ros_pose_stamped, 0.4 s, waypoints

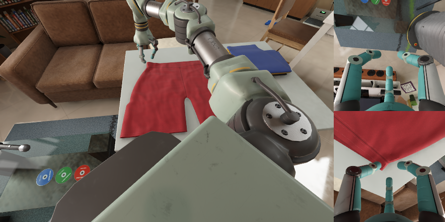R 634 -404 86, 0 0 -100, 46 89 1, 43, tips 0 -30 147, 26 15 146, -26 15 146. L 343 451 288, 0 0 -100, 0 -100 0, 43, tips 0 30 146, 26 -15 146, -25 -15 146. Base. Head -41 56. Camera 65 -60 531, 42 -36 -83, -66 -75 -1
right_pose: {position: {x: 0.6336, y: -0.4040, z: 0.0863}, orientation: {x: 0.234, y: 0.972, z: 0.003, w: 0.001}}
right_gripper: {position: 0.0432}
right_thumb: {thumb_x: 0.0000, thumb_y: -0.0299, thumb_z: 0.1467}
right_index: {index_x: 0.0256, index_y: 0.0145, index_z: 0.1464}
right_middle: {middle_x: -0.0256, middle_y: 0.0145, middle_z: 0.1464}
left_pose: {position: {x: 0.3428, y: 0.4514, z: 0.2881}, orientation: {x: -1.000, y: 0.001, z: 0.000, w: 0.000}}
left_gripper: {position: 0.0435}
left_thumb: {thumb_x: 0.0000, thumb_y: 0.0298, thumb_z: 0.1461}
left_index: {index_x: 0.0261, index_y: -0.0150, index_z: 0.1465}
left_middle: {middle_x: -0.0255, middle_y: -0.0146, middle_z: 0.1465}
base: {forward: 0.0000, left: 0.0000, turn_left: 0.000}
head: {pan: -0.722, tilt: 0.978}

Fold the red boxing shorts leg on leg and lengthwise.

right_pose: {position: {x: 0.6355, y: -0.4114, z: 0.0799}, orientation: {x: 0.238, y: 0.971, z: 0.002, w: 0.004}}
right_gripper: {position: 0.0437}
right_thumb: {thumb_x: 0.0000, thumb_y: -0.0302, thumb_z: 0.1470}
right_index: {index_x: 0.0260, index_y: 0.0146, index_z: 0.1465}
right_middle: {middle_x: -0.0260, middle_y: 0.0146, middle_z: 0.1465}
left_pose: {position: {x: 0.3334, y: 0.4572, z: 0.2497}, orientation: {x: -0.997, y: -0.007, z: -0.018, w: -0.081}}
left_gripper: {position: 0.0437}
left_thumb: {thumb_x: 0.0000, thumb_y: 0.0300, thumb_z: 0.1462}
left_index: {index_x: 0.0260, index_y: -0.0145, index_z: 0.1466}
left_middle: {middle_x: -0.0259, middle_y: -0.0147, middle_z: 0.1466}
base: {forward: 0.0000, left: 0.0001, turn_left: 0.000}
